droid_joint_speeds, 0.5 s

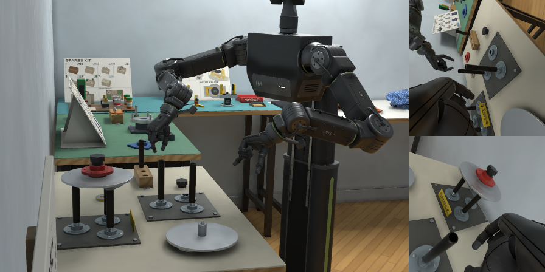R joints 71 33 -88 101 38 -70 70, 556 -63 192, 0 0 -100, 99 12 0, 14, tips 9 21 103, 14 57 105, 6 37 54, -9 36 48, -18 34 44. L joints 3 48 0 111 80 -67 -88, 481 286 201, 58 0 -82, 0 100 0, 61, tips 13 11 103, 13 -89 104, 5 -37 63, -8 -34 56, -18 -33 50. Torso joints 831. Base. Camera 1575 1510 649, -59 -78 -21, -80 60 2

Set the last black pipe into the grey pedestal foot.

[0.05, 0.83, -0.08, 0.33, 0.54, 0.68, -1.06, 0.69, 0.004, -0.006, 0.002, -0.001, 0.006, 0.001, -0.002, -0.001, 0.008, 0.001, -0.004, 0.009, 0.001, -0.002, 0.009, -0.01, 0.00, 0.01, 0.00, 0.01, 0.00, -0.01, 0.24, 0.000, 0.000, 0.000, 0.000, 0.000, 0.000, 0.000, 0.000, 0.000, 0.000, 0.000, 0.000, 0.000, 0.000, 0.000, -0.001, 0.000, 0.000, 0.000]
